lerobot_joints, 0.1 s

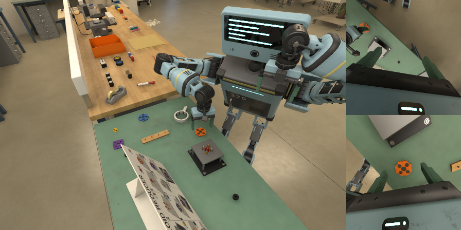R joints 145 36 -104 119 -74 81 35, 429 -129 82, 2 0 -100, 70 -71 1, 90. L joints 165 31 -81 95 133 -114 77, 378 137 363, 0 1 -100, 0 100 1, 110. Torso joints 339. Base. Camera 1067 167 809, -59 -45 -68, -57 82 -5
{"right_j1.pos": 145.1, "right_j2.pos": 36.1, "right_j3.pos": -103.8, "right_j4.pos": 119.1, "right_j5.pos": -74.2, "right_j6.pos": 81.2, "right_j7.pos": 35.0, "right_grip.pos": 81, "left_j1.pos": 164.5, "left_j2.pos": 30.6, "left_j3.pos": -81.1, "left_j4.pos": 94.8, "left_j5.pos": 132.7, "left_j6.pos": -114.3, "left_j7.pos": 76.6, "left_grip.pos": 100, "t1.pos": 338.5, "forward.pos": 0.0, "left.pos": 0.0, "turn_left.pos": 0.0}

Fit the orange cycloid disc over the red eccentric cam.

{"right_j1.pos": 143.6, "right_j2.pos": 39.1, "right_j3.pos": -105.9, "right_j4.pos": 124.5, "right_j5.pos": -77.5, "right_j6.pos": 79.3, "right_j7.pos": 41.1, "right_grip.pos": 81, "left_j1.pos": 164.5, "left_j2.pos": 30.7, "left_j3.pos": -81.1, "left_j4.pos": 94.8, "left_j5.pos": 132.7, "left_j6.pos": -114.3, "left_j7.pos": 76.5, "left_grip.pos": 100, "t1.pos": 338.5, "forward.pos": 0.0, "left.pos": 0.0, "turn_left.pos": 0.0}
